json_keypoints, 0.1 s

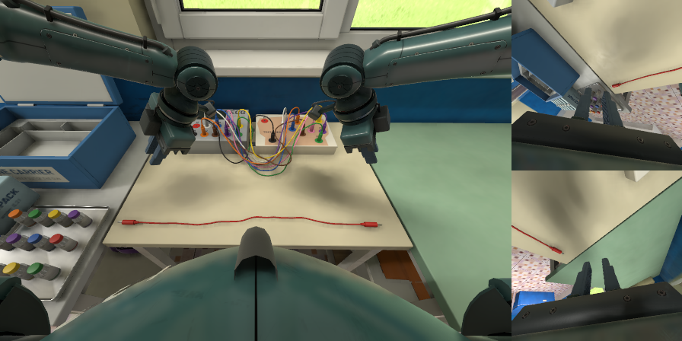R 413 -259 141, -3 -59 -81, 90 -36 23, 21. L 403 223 146, -5 62 -78, -81 -48 -33, 20. Base. Head 0 49. Camera 107 0 430, 66 0 -75, 0 -100 0
{"right": {"points": [416.7, -188.7, 238.5, 394.7, -251.6, 136.6, 431.4, -266.3, 145.9]}, "left": {"points": [409.0, 149.0, 239.9, 387.1, 213.5, 139.1, 419.8, 232.8, 152.4]}, "base": [0.0, 0.0, 0.000], "head": [0.001, 0.850]}

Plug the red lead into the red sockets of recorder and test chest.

{"right": {"points": [381.1, -176.4, 194.4, 355.8, -256.8, 106.5, 394.7, -266.2, 113.4]}, "left": {"points": [381.0, 161.2, 198.2, 355.2, 241.5, 110.5, 392.0, 254.3, 120.7]}, "base": [-0.1, 0.0, 0.000], "head": [-0.001, 0.848]}
